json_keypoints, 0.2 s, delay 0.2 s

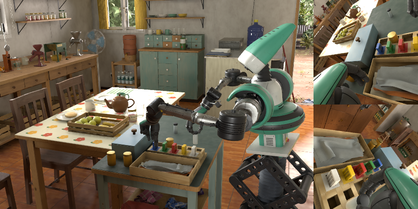R 363 84 942, 1 -1 -100, 69 72 0, 19, tips 16 29 124, 24 62 126, 6 64 125, -10 43 56, -22 42 51. L 412 417 1003, 0 -1 -100, -78 63 0, 57, tips 15 -11 124, 24 -83 125, 6 -83 125, -10 -40 66, -22 -39 59. Base. Camera -361 1556 1594, 53 -80 -29, -84 -54 -2
{"right": {"points": [361.3, 84.6, 1061.6, 349.0, 69.8, 941.5, 376.3, 98.2, 941.6], "thumb": [15.9, 28.9, 124.4], "index": [23.5, 62.5, 125.6], "middle": [6.4, 64.0, 125.4], "ring": [-10.0, 42.6, 55.8], "little": [-21.8, 41.7, 50.6]}, "left": {"points": [412.8, 417.7, 1123.0, 382.3, 440.8, 1002.9, 442.2, 392.8, 1003.1], "thumb": [14.6, -11.0, 124.3], "index": [23.8, -82.6, 125.3], "middle": [6.4, -82.9, 125.4], "ring": [-9.8, -40.0, 66.1], "little": [-21.6, -38.7, 59.2]}, "base": [0.0, 0.0, 0.000]}

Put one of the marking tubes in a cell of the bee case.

{"right": {"points": [333.4, 104.7, 1052.0, 325.8, 95.8, 932.0, 343.7, 112.4, 932.1], "thumb": [16.7, 42.1, 120.6], "index": [22.6, 56.5, 123.7], "middle": [6.5, 56.7, 122.5], "ring": [-10.5, 42.2, 56.4], "little": [-21.4, 41.7, 50.5]}, "left": {"points": [412.9, 417.7, 1122.8, 382.3, 440.9, 1002.8, 442.5, 392.7, 1002.9], "thumb": [14.8, -11.5, 124.3], "index": [23.8, -82.8, 125.3], "middle": [6.4, -83.1, 125.4], "ring": [-9.9, -40.1, 65.7], "little": [-21.1, -38.8, 58.5]}}
